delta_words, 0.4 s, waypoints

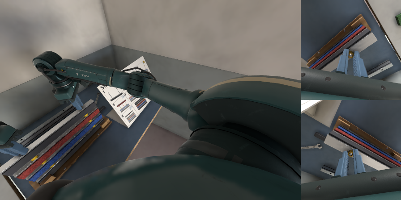R -328 378 336, 0 100 0, 25 0 -97, 12. L -440 383 134, 1 100 1, -99 1 -15, 13. Base. Camera 605, 0 71 70, 100 0 0

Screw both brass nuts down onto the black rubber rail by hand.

R right 1 up 1 cw 4 open 10 L up 2 cw 4 open 15 B500500500
